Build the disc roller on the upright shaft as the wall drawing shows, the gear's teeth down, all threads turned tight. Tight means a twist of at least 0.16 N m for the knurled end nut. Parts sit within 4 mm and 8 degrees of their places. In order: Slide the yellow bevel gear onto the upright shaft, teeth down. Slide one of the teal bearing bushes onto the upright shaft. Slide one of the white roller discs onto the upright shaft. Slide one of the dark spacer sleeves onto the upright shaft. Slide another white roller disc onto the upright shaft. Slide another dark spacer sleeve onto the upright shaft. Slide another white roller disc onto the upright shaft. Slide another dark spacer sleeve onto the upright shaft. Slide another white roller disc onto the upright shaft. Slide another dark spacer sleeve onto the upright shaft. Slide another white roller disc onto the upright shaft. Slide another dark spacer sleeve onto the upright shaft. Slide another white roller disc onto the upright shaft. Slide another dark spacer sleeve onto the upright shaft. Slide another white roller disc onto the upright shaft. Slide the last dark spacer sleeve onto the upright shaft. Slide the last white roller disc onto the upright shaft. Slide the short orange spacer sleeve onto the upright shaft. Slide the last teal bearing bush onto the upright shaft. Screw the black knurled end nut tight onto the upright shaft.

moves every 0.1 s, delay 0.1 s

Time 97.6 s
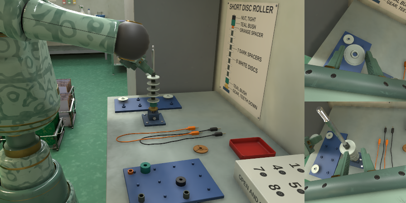C521 R498566497560569539554500416028e488522410 L500580553566569529541500409050e414527587

R515521440499512500500 L496452473500507500500
R516522439499512500500 L496453473500509500500
R516522439500513500500 L496452473500510500500
R516521439500513500500 L495451473500510500500
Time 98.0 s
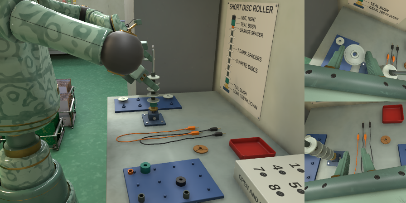C521 R504574471566569528539500408028e485525389 L497560541569569521530500404050e417519587

R516521439499512500500 L496452473500510500500
R516522439499512500500 L497457472500511501500
R516522440500512500500 L500463470500511501500
R516522439500512500500 L505476467499511500500
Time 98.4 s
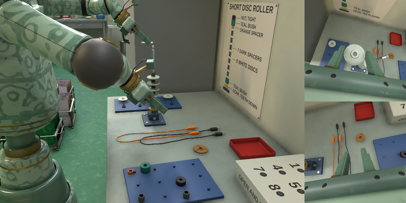C521 R511584444570569515521500402028e477526369 L496540529571570510514501401050e421508586

R516521439499512500500 L510491465499511500500
R516521439499513500500 L513501466500509499500
R515521440500512500500 L512506471500506499500
R515521440500512500500 L508505480500504500500
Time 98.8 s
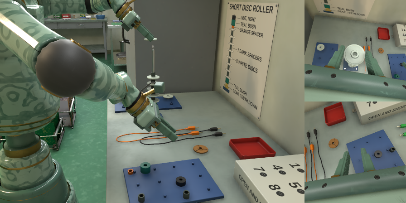C521 R518594418572570502503500400028e466525355 L500537515572570500500500400050e429506580

R514521442500511500500 L504503489
R511522450500508500500e490496490 L502502495
R508522460500506500500
R505517474
